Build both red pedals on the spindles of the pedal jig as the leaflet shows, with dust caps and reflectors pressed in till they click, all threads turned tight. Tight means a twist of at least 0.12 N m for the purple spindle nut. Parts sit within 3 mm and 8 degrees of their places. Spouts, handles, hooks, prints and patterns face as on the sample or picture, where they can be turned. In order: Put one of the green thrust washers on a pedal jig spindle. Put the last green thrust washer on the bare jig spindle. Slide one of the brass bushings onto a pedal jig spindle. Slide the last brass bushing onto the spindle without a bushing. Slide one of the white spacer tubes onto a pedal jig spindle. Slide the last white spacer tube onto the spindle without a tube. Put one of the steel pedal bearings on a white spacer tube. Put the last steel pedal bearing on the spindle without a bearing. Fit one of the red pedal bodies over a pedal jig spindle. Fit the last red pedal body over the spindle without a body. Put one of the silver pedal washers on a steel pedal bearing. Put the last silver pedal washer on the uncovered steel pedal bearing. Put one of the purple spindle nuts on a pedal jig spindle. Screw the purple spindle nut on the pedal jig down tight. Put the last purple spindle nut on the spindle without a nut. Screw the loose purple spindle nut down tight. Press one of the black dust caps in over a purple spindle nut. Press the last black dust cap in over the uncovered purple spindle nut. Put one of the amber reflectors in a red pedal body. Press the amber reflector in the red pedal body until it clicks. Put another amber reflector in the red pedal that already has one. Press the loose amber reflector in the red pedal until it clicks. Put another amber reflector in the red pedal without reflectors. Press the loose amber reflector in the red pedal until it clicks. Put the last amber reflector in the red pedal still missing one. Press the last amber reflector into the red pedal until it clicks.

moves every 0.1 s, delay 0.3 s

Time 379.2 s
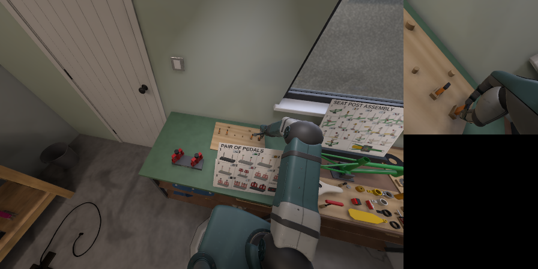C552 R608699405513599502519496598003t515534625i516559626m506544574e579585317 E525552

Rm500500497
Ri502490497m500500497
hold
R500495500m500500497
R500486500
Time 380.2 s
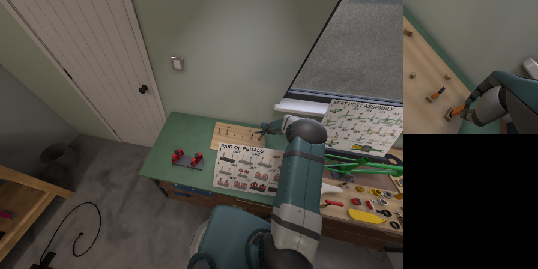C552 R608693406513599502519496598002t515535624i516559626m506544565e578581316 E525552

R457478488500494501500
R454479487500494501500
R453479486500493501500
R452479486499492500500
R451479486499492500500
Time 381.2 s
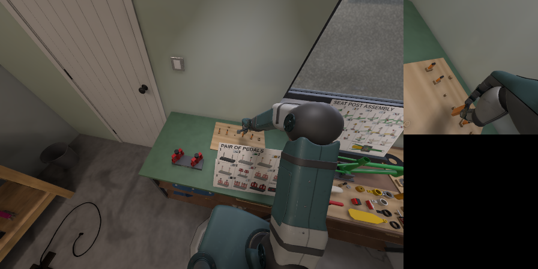C552 R565669392511599505496496600002t515535624i516559626m506544563e559555302 E525552

R451482483500490500500t502510497m500501500
R451483481501490500500
R451484480501490501500
R452485478501490501500
R452486476501490501500
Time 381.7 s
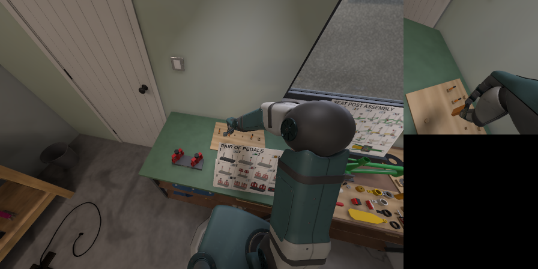C552 R539659383511599508478495597002t515535624i516559626m506545563e549545291 E525552

R453489474501489501500
R453494472502488500500
R454501470502488500500
R456508469502488501500
R458516468503488501500
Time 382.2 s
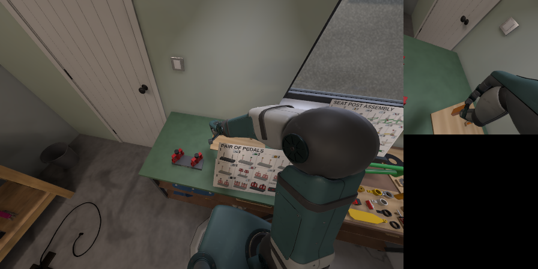C552 R514652370508599513459492591002t515535624i516559626m506545563e542539280 E525552

R461523468503489501500
R464527469503489501500
R467529471503489501500
R473527474503491501500
R481522480502493501500
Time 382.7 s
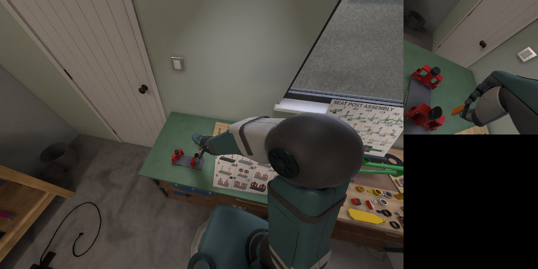C552 R493660353504598520440487579002t515535624i516559626m506545563e535539276 E525552

R488514488
hold
R498501498500499500500
hold
R500499500500500500500
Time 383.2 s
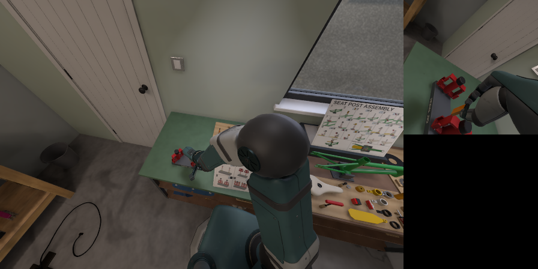C552 R482671343501597524431483570002t516535624i516559626m506545563e526544281 E525552

hold
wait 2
R502509499503500502500
R504517499507500504500
R505520499508500504500
R505519499507500503500
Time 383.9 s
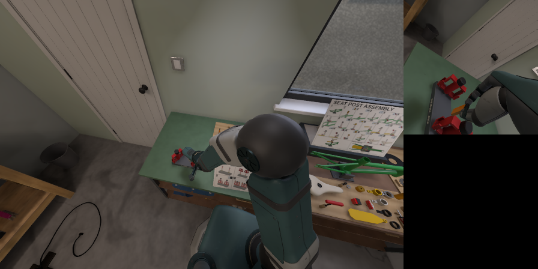C552 R482671343501597524430483570002t515535624i516559626m506545563e525544281 E525552

R504516499505500502500
R502512500
R501509499
R502506499
R502503499499500498500
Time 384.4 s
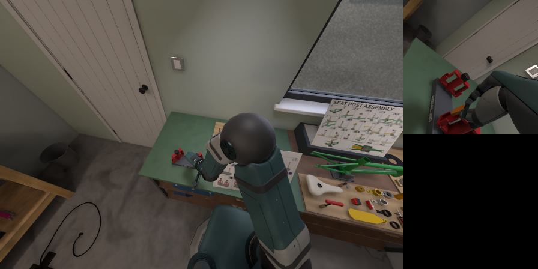C552 R484680343495593535432471567002t515535624i516559626m506545563e520553290 E525552

R501500500497499496500
R498499502493498494500
R496499505490498492500
R496500506489499492500
R496500506490500493500
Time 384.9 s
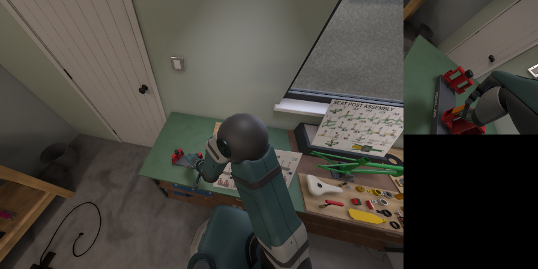C552 R485683342497594534431474567002t516535624i516559626m506545563e519554292 E525552

R498500504494500496500
R499501501
R500502500
R500503500
hold
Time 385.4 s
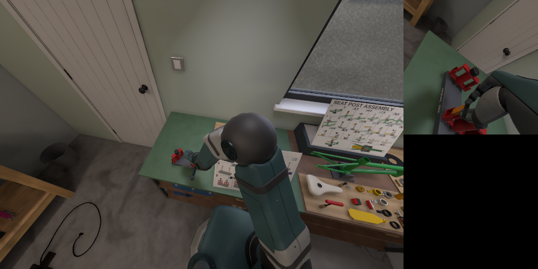C552 R483683345509598518427494569002t515535624i516559626m506545563e521551289 E525552

hold
hold
R500503500
R500507500
R500508500499501500500
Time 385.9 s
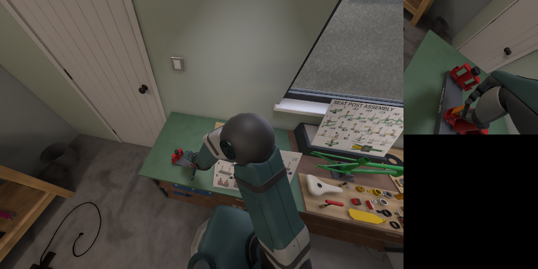C552 R483684345509598518427494569002t516535624i516559626m506545563e520552290 E525552

R501508500
Rt503510497
R500501500
hold
hold
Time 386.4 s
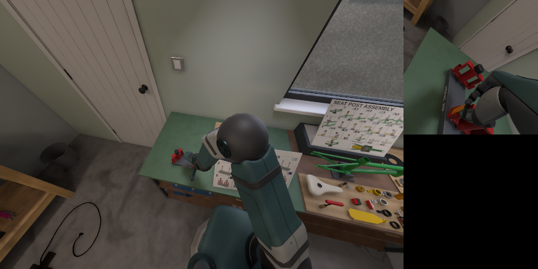C552 R483688345509598517428495569002t516535624i516559626m506545563e519554292 E525552

Rt500506498i500494498
Rt500501500i500499500
Rt500498500i500502500
Rt500496500i500504500
Rt500493500i500507500m500500502
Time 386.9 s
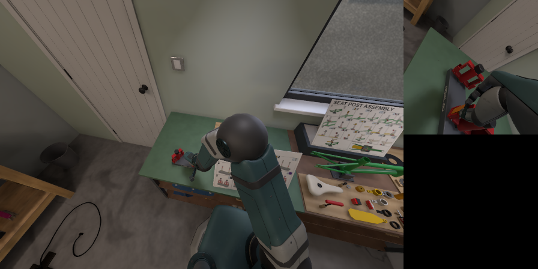C552 R483688345509598517428495569003t517535624i516559626m506545563e519555292 E525552

Rt499494500i499506500m500498504
Rt499496500m500497506
Ri499501500m500499507
Rm500500504
Rm500500503
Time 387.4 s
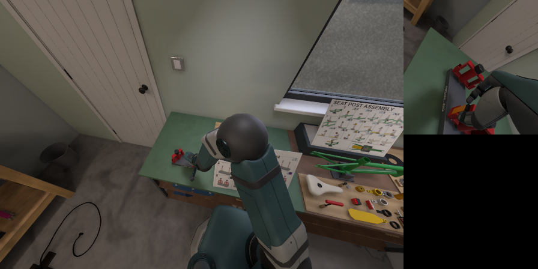C552 R483688345509598517428495569012t516528625i516566626m507544565e519555292 E525552

Rm500500502
Rm500500502
Rm500500502
R500496500m500501502
R500488500
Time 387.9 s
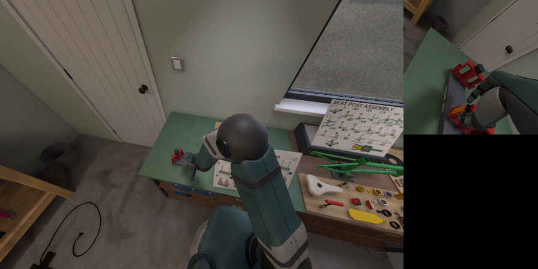C552 R483688345509598517428495569013t516527624i515567626m507543572e519555292 E525552

R501482500500501501500
R501481498498503501500
R503484497495506502500
R505491495491511504500
R506497494489515505500
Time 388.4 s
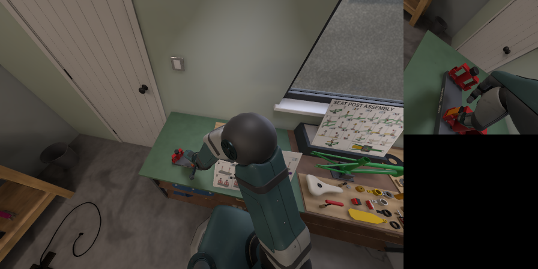C552 R483682345508598516429494570013t516527624i515567626m507543574e521551290 E525552

R505499495490514505500
R503499496493509503500
R502500498497504501500
R501500500
hold
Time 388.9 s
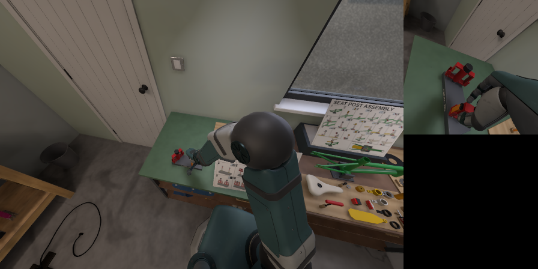C552 R485679341502600499445502584013t516527624i515567626m507543574e524547286 E525552

R500500500500500500500
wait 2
R500505500
R500511499
R500513499
R501512499
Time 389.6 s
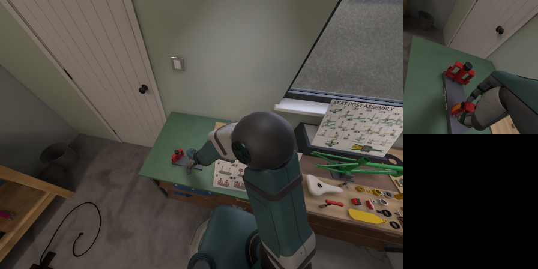C552 R485679341502600497447503585013t516527624i515567626m507543574e525547285 E525552

R501510500
R500509500
R500509499
R501512499
R502514499i499505501
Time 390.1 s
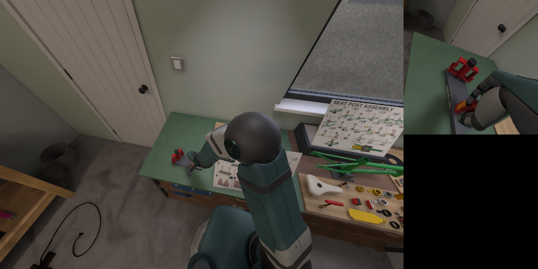C552 R485685341502600498447503585012t516527624i515565625m507543574e522551289 E525552

R503516499i499507502
R503516498i499509502
R503514497i498512503
R503510497i498514504
R503504497i498515504
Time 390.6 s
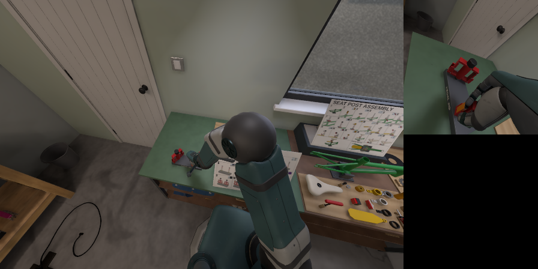C552 R484686342500600499447501585009t516527625i516559623m507543574e521552291 E525552

R502498498i498515504
R502493500i498513503
R501489500i499507501
R501486500i500498500
R501488500i501494499
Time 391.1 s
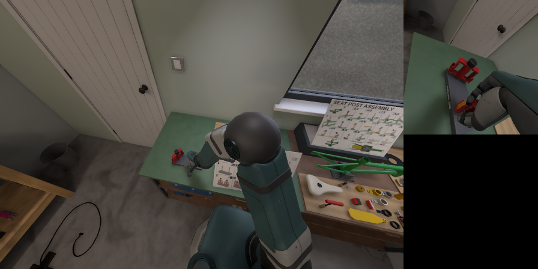C552 R485684341501600498447503585016t516527625i515572626m507544574e522551289 E525552

R500492500i501492499
R500496500i501494499
Ri500496499
hold
hold
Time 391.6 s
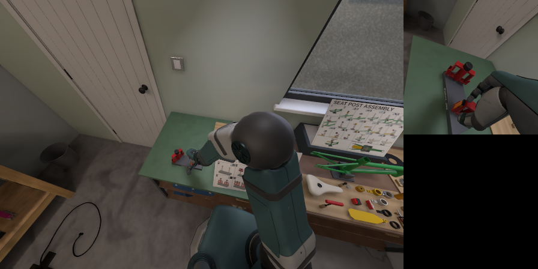C552 R486679340502600497447503585015t516527625i515569626m507544574e524547285 E525552

hold
R499502509502497498500
R499504518505494497500
R499507519505494497500
R499509515504495497500
R499511509503497498500
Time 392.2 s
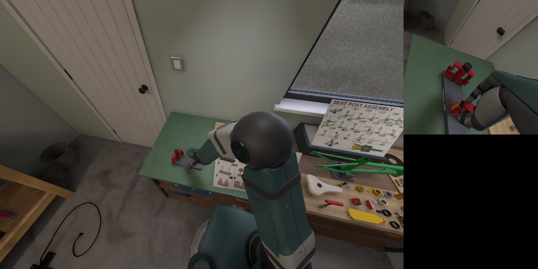C552 R485679343504600499444503583013t516527625i515566625m507544574e524548286 E525552

R500512502
R501507496
R502502492500499500500
R503500491
R504500491
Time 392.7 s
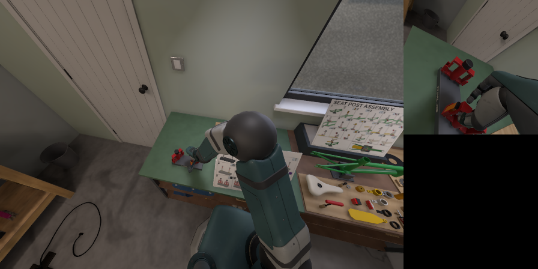C552 R485685349507600505439500579013t516527625i515566625m507544574e522553292 E525552

R505500492
R506500492
R507500492500501500500
R508500493
R510500495500501500500
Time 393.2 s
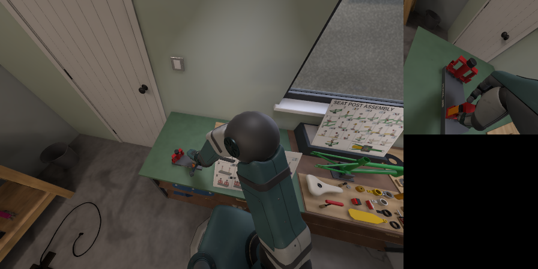C552 R487685344507600505439500579013t516527625i515566625m507544574e522552291 E525552

R510500497500502500500
R510500498500502500500
R511500499500502500500
R511500500500502500500
R511500502500503500500
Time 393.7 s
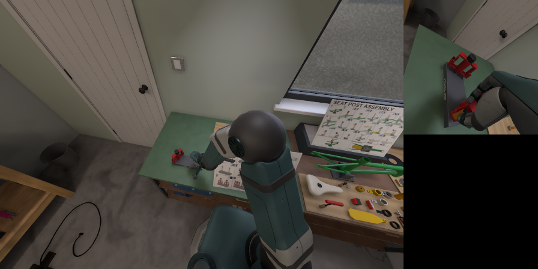C552 R492685341507600505441500581013t516527625i515566625m507544574e524550290 E525552

R511500504500503500500
R510500506500503500500
R508500507500502500500
R507500507500502500500
R507500508500502500500
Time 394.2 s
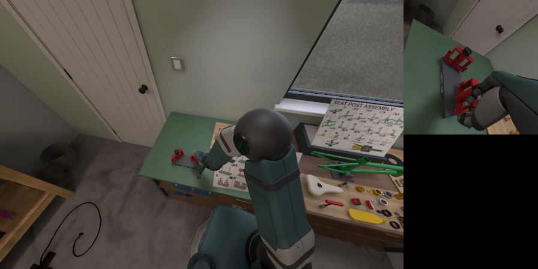C552 R498685342507600505445500583013t516527625i515566625m507544574e527550290 E525552

R505500509500502500500
R504500509
R503500508500501500500
R502500508500501500500
R501500507500501500500
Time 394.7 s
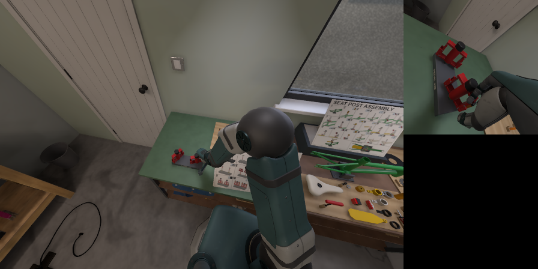C552 R501685347507600505448500585013t516527625i515566625m507544574e528550292 E525552

R500499506
R499499505
R500500503
hold
hold
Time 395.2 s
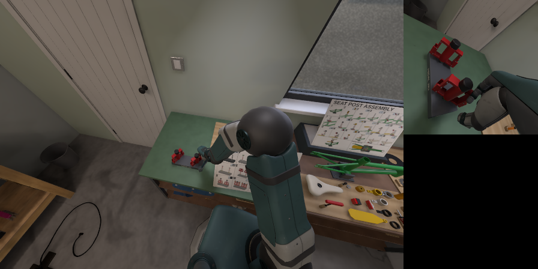C552 R501685350508600504449500586013t516527625i515566625m507544574e529551293 E525552

hold
hold
R500490500
R500480500
R501475504499501500500
R503474511
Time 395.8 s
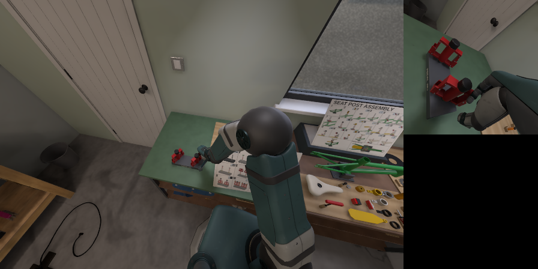C552 R501684351508600504449500586013t516527625i515566625m507544574e529551294 E525552

R507473524498503499500
R512472534496505498500
R519475539496507498500
R527481540497508499500
R536490536498510499500
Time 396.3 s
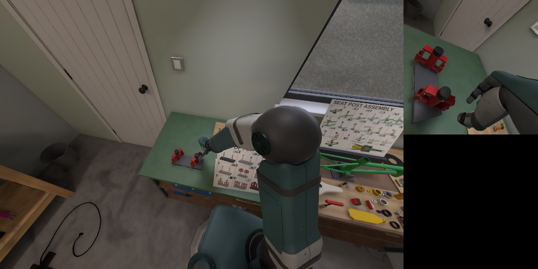C552 R503670358509600501453503588013t516527625i515566625m507544574e533545287 E525552

R543499532499511500500
R547505528500512501500
R548509526500512501500
R549512523501511500500
R550513521502511500500
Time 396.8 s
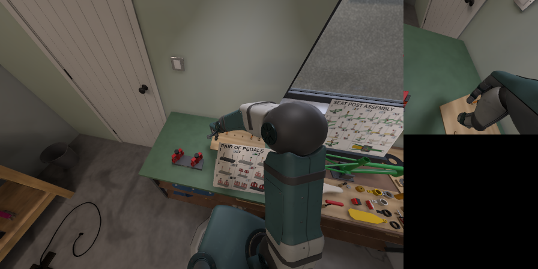C552 R520664378509599495469508595013t516527625i515566625m507544574e540547292 E525552

R550515519502511500500
R550516519503510500500
R550517518503510500500
R549517516503510500500
R549518516503509500500
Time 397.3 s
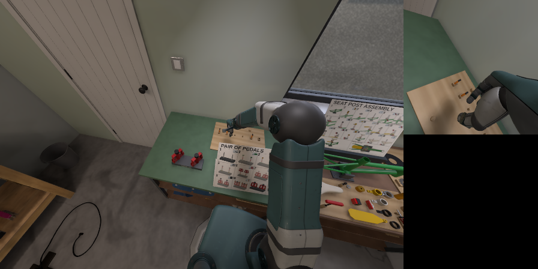C552 R546671390507600495490506599013t516527625i515566625m507544574e549554301 E525552

R549518515503509500500
R549519516503508500500
R549519515503508499500
R548518514503508499500
R544517514503507499500
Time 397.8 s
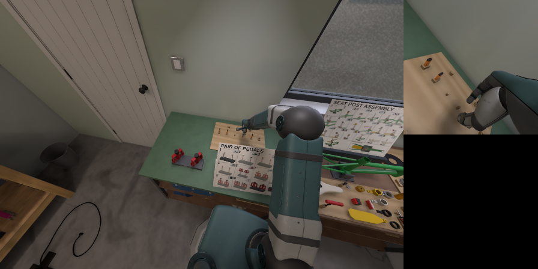C552 R572681400505600498508501600013t516527625i515566625m507544574e561564310 E525552

R535514511503505499500
R525509507502504500500
R513504503
R504501501
hold
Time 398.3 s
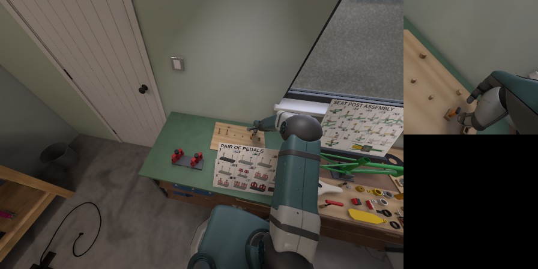C552 R594690408506600502520497598013t516527625i515566625m507544574e571577316 E525552

hold
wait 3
R496507501500499500500
R493514502
R494515501500499500500
R496512501
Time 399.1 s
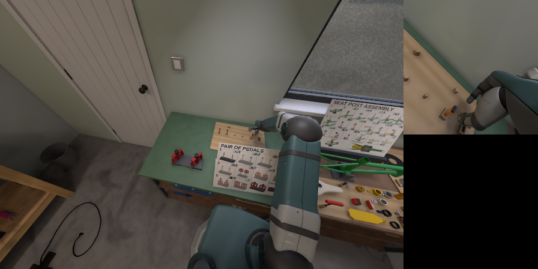C552 R596691408506600503521496598013t516527625i515566625m507544574e573579316 E525552

R498511500
R499510500
hold
hold
R500500500
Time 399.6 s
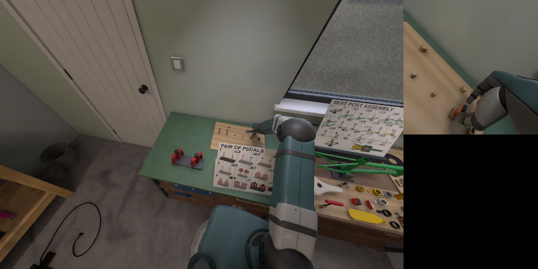C552 R594698409506600502520496598013t516527625i515566625m507544574e572584319 E525552

hold
Rt499505500i500495500
hold
Rt500505500i501495500
Rt500505500i501494500
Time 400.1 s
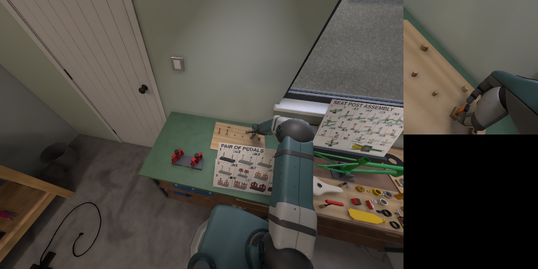C552 R594699409506600503520496598013t516527625i515566625m507544574e572585319 E525552

Rt500505500
Rt500505500i500495500
Rt500503499i500497499
Rt501506497i501493497m500500498
Rt501510496i502489496m500500497
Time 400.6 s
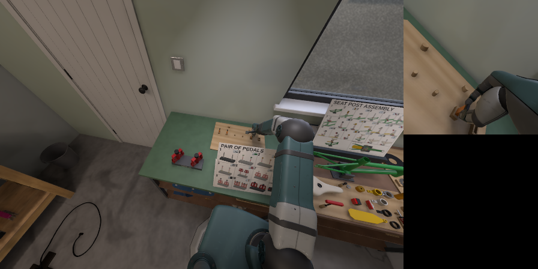C552 R594699409506600503520496598004t515533625i516560626m507544574e572585319 E525552

Rm500500497
Rt501511497m500500497
Rm500500497
Rm500500497
hold
Rm500500497
R500498500
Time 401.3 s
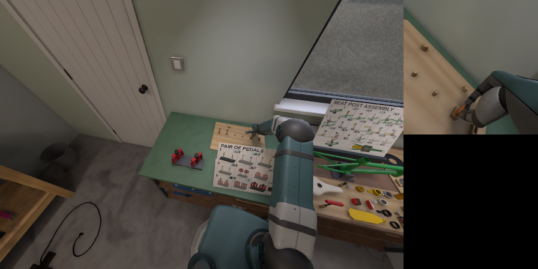C552 R594699409506600503520496598002t515534624i516558625m507544569e572585319 E525552

R500491500
R500483500m500500497
R498478499500499500500
R493477497
R482480493499497500500m500501498
R471482489498495500500
